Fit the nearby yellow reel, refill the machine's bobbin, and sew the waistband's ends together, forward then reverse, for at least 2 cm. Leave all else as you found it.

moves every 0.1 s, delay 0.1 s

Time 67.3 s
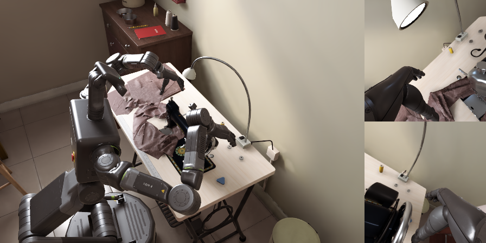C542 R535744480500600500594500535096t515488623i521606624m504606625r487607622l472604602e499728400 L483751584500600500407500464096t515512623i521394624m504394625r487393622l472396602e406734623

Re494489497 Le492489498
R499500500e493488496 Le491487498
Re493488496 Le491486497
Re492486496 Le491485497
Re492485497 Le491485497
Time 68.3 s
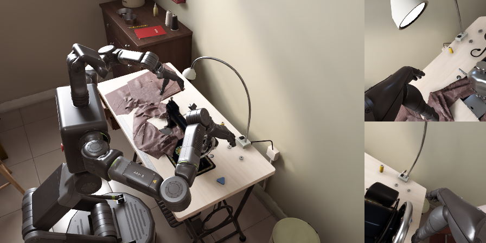C542 R535744480500600500594500535096t515488623i521606624m504606625r487607622l472604602e491713397 L483751584500600500407499464096t515512623i521394624m504394625r487393622l472396602e397718620

Re494486499 Le495486497
Re495486499 Le495486497
Re495486499 Le495485497
R499498500e495486499 Le496485497
Re495485499 Le496484497
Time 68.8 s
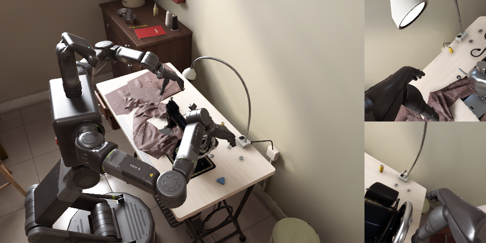C542 R535744480500600500594500535096t515488623i521606624m504606625r487607622l472604602e489706396 L483751584500600500407500465096t515512623i521394624m504394625r487393622l472396602e394711619

Re495485499 Le496484497
Re496485500 L499498499e497484497
R499499499e497488500 Le498487498
Re498491500 Le498490498
Re498493500 Le498493499
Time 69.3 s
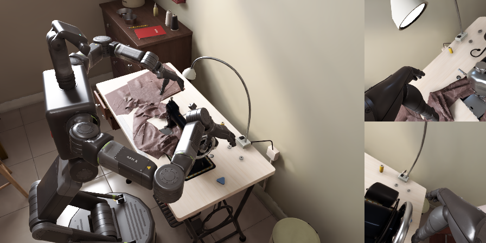C542 R535744480500600500593500535096t515488623i521606624m504606625r487607622l472604602e487700396 L483751584500600500406500465096t515512623i521394624m504394625r487393622l472396602e393704618

hold
R499498499e499495500 L499498500e499496499
Le498498500
hold
hold
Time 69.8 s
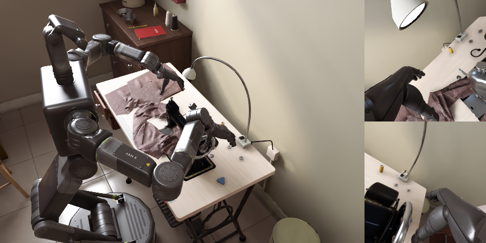C542 R535744480500600500594500535096t515488623i521606624m504606625r487607622l472604602e486697396 L483750584500600500406500465096t515512623i521394624m504394625r487393622l472396602e393702617

hold
hold
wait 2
Li499500500m500507500r500502500
Li497500500m500533494r500520501l501508504
Li495500500m501555473r501551487l503537506
